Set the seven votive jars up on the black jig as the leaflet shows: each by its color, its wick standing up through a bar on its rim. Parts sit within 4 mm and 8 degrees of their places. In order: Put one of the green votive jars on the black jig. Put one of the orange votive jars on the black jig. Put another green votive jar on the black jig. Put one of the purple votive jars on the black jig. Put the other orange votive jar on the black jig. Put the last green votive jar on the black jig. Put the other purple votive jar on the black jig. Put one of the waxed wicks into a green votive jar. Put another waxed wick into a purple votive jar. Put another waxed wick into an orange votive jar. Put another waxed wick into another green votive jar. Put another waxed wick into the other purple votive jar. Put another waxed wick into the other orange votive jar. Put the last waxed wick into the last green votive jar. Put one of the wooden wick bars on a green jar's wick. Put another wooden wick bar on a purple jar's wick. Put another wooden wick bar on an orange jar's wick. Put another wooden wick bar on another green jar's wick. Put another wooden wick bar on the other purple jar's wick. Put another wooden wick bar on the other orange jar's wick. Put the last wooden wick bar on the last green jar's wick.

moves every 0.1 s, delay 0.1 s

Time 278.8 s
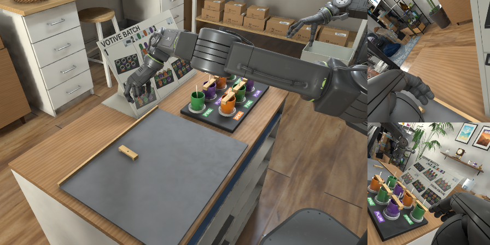C538 R619622542466590472406466505080t513490603i518589604m503590605r489590602l476588586e715589510 L463637455500600500587500550042t513488604i520434605m505433605r491466555l482467550e517572400

L489517442499482500500e495505474
L492521442499483500500e495508473
L494525445499485500500e496509476
L496528450500487500500
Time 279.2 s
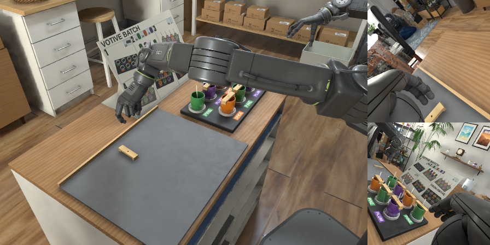C538 R619622542466590472406466505080t513490603i518589604m503590605r489590602l476588586e715589510 L458642435500600500574500567042t513488604i520434605m505433605r491466555l482467550e515573391

L498529462500490500500
L500527474500493500500
L501522486
L501515493
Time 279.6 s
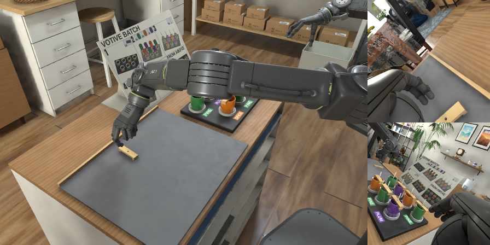C538 R619622542466590472406466505080t513490603i518589604m503590605r489590602l476588586e715589510 L457652422500600500564500577042t513488604i520434605m505433605r491466555l482467550e514577384

L501508497
hold
hold
hold
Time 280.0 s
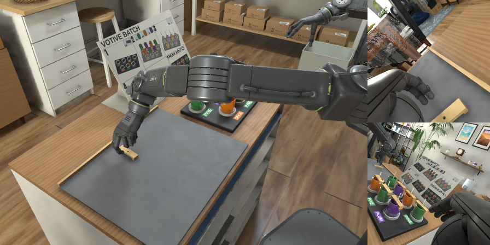C538 R619622542466590472406466505080t513490603i518589604m503590605r489590602l476588586e715589510 L457656420500600500563500577042t513488604i520434605m505433605r491466555l482467550e514579384

hold
hold
hold
L501499500
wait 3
L501503500t500497500i500503500m500503500
L500508500500499500500t500495500i500505500m500505500
L500513500t500495500m500505500
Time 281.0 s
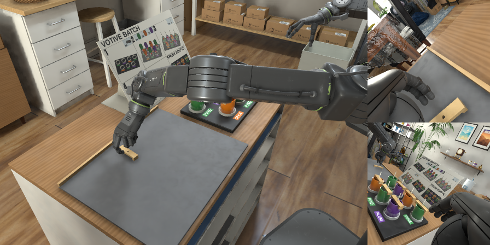C538 R619622542466590472406466505080t513490603i518589604m503590605r489590602l476588586e715589510 L457657420500600500564500577039t513486604i520435605m505435605r491466555l482467550e514579384

L500515500t500496500i500505500m500505500
L501513500t500496500i500504500m500505500
L501509499t500496500i500504500m500505500
L501505499t500496500i500504500m500505500
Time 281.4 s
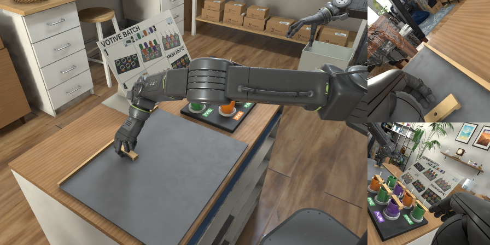C538 R619622542466590472406466505080t513490603i518589604m503590605r489590602l476588586e715589510 L456662421500600500563500578027t513481604i520441605m505442605r491466555l482467550e514581387

Lt500496500i500504500m500505500
Lt500496500i500504500m500505500
Lt500496500i500504500m500505500
Lt500496500i500504500m500505500
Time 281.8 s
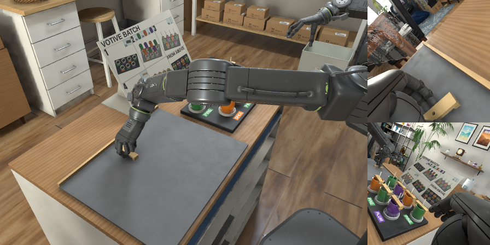C538 R619622542466590472406466505080t513490603i518589604m503590605r489590602l476588586e715589510 L456663420500600500563500578017t513477605i520446605m505447605r491466555l482467550e514582387

Lt500501500i500505500m500500499
Lt500498499i500501500m500502499
Lt500493498i500501499m500504498
Lt501488497i499502499m500505498r500500497l500500498
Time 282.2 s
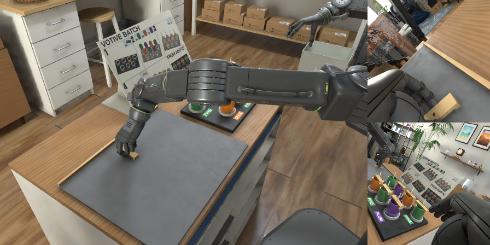C538 R619622542466590472406466505080t513490603i518589604m503590605r489590602l476588586e715589510 L457663420500600500563500578016t513477605i520449606m505449605r491466555l482467550e514582387

Ll501500498
Li499504499m500505498
Lt500491498r500500498l501499498
L500497500r500500498
